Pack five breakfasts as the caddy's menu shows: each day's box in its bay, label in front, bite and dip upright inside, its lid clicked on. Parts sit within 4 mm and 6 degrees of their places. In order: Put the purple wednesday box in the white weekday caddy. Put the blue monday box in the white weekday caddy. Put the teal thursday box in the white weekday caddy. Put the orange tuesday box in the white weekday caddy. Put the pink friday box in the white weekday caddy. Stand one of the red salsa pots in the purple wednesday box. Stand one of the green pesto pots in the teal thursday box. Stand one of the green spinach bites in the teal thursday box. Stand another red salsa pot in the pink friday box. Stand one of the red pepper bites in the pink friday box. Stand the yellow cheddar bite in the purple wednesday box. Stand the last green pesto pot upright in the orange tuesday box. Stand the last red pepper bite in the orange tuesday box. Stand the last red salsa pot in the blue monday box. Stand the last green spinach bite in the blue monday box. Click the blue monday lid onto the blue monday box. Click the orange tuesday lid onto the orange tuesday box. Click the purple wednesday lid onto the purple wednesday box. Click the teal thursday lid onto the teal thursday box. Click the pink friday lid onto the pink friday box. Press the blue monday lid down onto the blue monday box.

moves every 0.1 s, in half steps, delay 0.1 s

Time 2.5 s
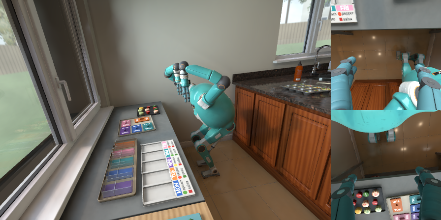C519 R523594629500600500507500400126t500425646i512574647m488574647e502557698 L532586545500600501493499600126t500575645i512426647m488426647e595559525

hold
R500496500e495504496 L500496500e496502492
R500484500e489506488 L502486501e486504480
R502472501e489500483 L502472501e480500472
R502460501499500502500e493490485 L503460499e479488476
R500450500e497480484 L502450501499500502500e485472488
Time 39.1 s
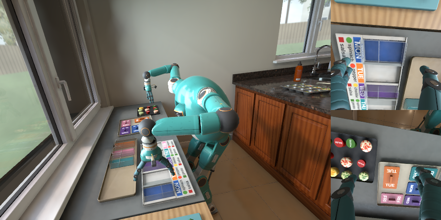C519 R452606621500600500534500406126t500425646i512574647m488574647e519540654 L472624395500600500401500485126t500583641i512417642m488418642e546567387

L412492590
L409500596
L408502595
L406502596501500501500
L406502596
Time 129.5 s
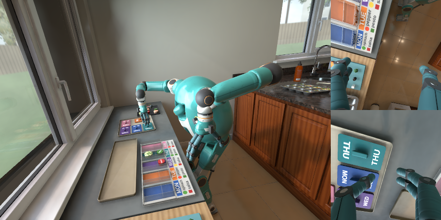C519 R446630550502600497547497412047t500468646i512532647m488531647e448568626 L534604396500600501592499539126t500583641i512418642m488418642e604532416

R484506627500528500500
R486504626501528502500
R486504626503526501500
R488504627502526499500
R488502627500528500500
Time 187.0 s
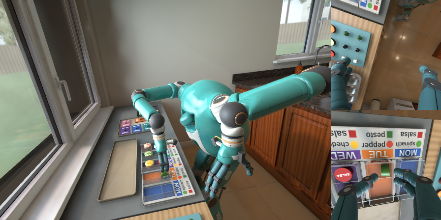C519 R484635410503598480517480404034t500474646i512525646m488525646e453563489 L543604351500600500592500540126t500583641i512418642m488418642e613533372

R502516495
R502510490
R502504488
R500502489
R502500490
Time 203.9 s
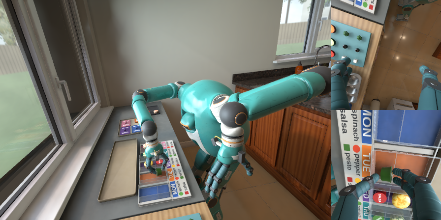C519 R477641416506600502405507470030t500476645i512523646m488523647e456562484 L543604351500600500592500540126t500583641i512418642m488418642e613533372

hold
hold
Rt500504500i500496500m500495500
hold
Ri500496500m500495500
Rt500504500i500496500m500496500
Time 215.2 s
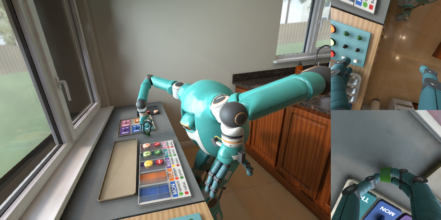C519 R451643525505600505435507425020t500481645i512518646m488518647e463553589 L543604351500600500592500540126t500583641i512418642m488418642e613533372

hold
hold
Re501508503
Re502518508
R499500502e504524512
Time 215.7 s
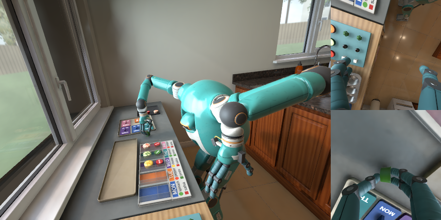C519 R451643525505600505435507425020t500481645i512517647m488517647e463555589 L543604351500600500592500540126t500583641i512418642m488418642e613533372

Re503526511
Re501524510
Re503522507 Le500498500
Re503526507 Le502500501
Re505530508
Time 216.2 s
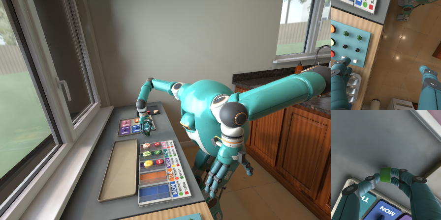C519 R451643525505600505434507425020t500481645i512517647m488517647e464562592 L543604351500600500592500540126t500583641i512418642m488418642e613532372

Re506530510
Re505530508
R500500500e505530508
Re504532505
Re506540506
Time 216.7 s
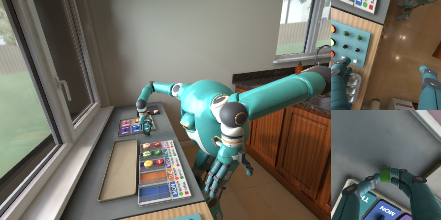C519 R451643525505600505434507425020t500481645i512517647m488517647e466570594 L543604351500600500592500540126t500583641i512418642m488418642e613533372

R500500500e507546504
Re509546505
Re510554503
R500500500e508556498
R499496502497500505500e516538508
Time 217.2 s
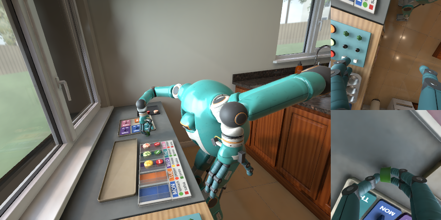C519 R451643525505600505434507425020t500481645i512517647m488517647e468584595 L543604351500600500592500540126t500583641i512418642m488418642e613533372

R500490500484500516500e534494529
R503488499475498522500
R503490499472498523500
R501492498471500525500
R500498496472500523500
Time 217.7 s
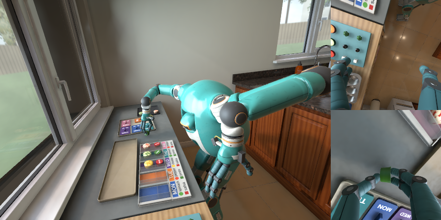C519 R451641525486598484436479426020t500481645i512517647m488517647e481573605 L543604352500600500592500540126t500583641i512418642m488418642e613533372

R503502495477498519500e550482530
R502502497482500515500
R499502502485502514500e533466515
R499504502487502511500e512414500
R504504498488500509500e503422490
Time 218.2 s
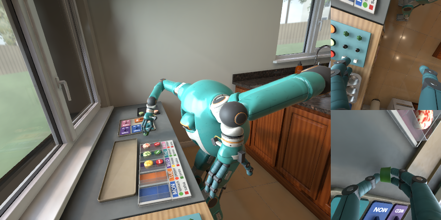C519 R450641524471590468441457432020t500481645i512517647m488517647e490562609 L544604352500600500592500540126t500583641i512418642m488418642e613532372

R504506498488500509500e508452495
R504508500487500511500e512470500
R502508504483500513500e516480500
R502508504483500513500e518488506
R503510502489500510500e508498502
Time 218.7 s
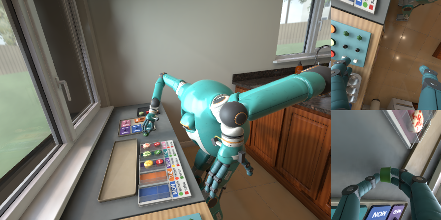C519 R451642524462581456447442439020t500481645i512517647m488517647e493554609 L544604351500600500592500540126t500583641i512418642m488418642e613532372

R502510501e498498499
R502508501
hold
hold
R498500499
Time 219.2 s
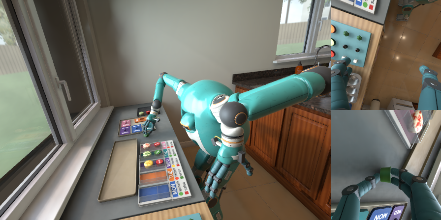C519 R451643524460580454448440440020t500481645i512517647m488517647e493554609 L543604351500600500592500540126t500583641i512418642m488418642e613533372

R492498493
R488494486
R484498484
R486504485t500504499i500495497m500496498
R492504490
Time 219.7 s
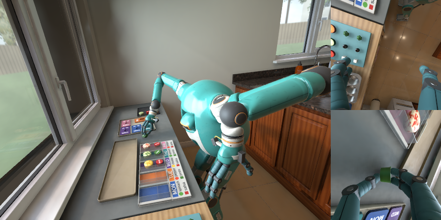C519 R448643521461580455448440439020t500481645i512517647m488517647e487552605 L543604351500600500592500540126t500583641i512418642m488418642e613533372

Rt500503500i500496499m500497499
R502496501498500499500t500501499i500499500m500499500
Rt500500499i500501501m500501501
R504496505t500498499i500503500m500503500
R508496510t500497500i500503500m500503500
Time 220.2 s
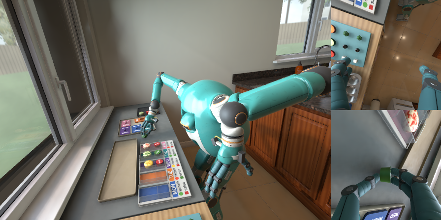C519 R448643521461580454448440440022t500479645i512518647m488518647e488552606 L543604351500600500592500540126t500583641i512418642m488418642e613533372

R509498512t500498500i500503500
R509500512i500503500m500502500
R509498512i500502500
R510496511503500499500m500501500
R507486509509500493500e505484499
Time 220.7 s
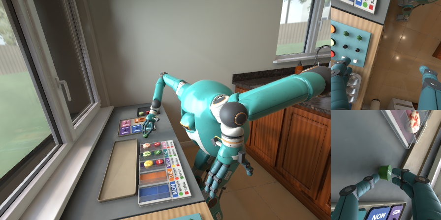C519 R451642524461580455448440440027t500477645i512522647m488521647e494554610 L543604352500600500592500540126t500583641i512418642m488418642e613533372

R502476504515500486500e492474490
R501474498520500482500t500495501i500505500m500506500e480484486
R495480492523498481500t500490501i500510500m500510500e464492478
R491488492523498481500i500509500
R489494491524500479500t500494500m500506500
